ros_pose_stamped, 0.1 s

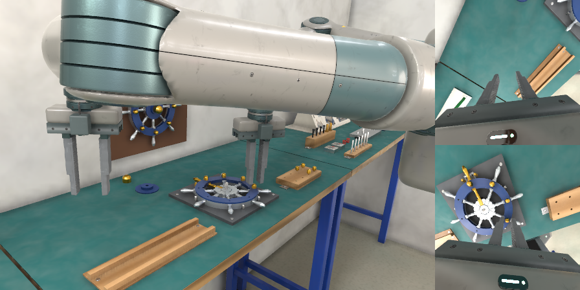R 461 110 838, 0 0 -100, -46 -89 0, 20. L 575 514 892, 0 0 -100, -67 -74 0, 48. Base. Camera -37 809 1186, 65 -71 -29, -73 -68 4
right_pose: {position: {x: 0.4607, y: 0.1096, z: 0.8379}, orientation: {x: 0.972, y: -0.236, z: 0.002, w: 0.002}}
right_gripper: {position: 0.0197}
left_pose: {position: {x: 0.5750, y: 0.5140, z: 0.8924}, orientation: {x: -0.933, y: 0.360, z: -0.002, w: 0.001}}
left_gripper: {position: 0.0480}
base: {forward: 0.0000, left: 0.0000, turn_left: 0.000}

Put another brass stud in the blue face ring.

right_pose: {position: {x: 0.4558, y: 0.0772, z: 0.8570}, orientation: {x: 0.972, y: -0.236, z: 0.003, w: 0.001}}
left_pose: {position: {x: 0.5749, y: 0.5136, z: 0.8926}, orientation: {x: -0.933, y: 0.360, z: -0.002, w: 0.001}}
base: {forward: -0.0001, left: -0.0001, turn_left: 0.000}
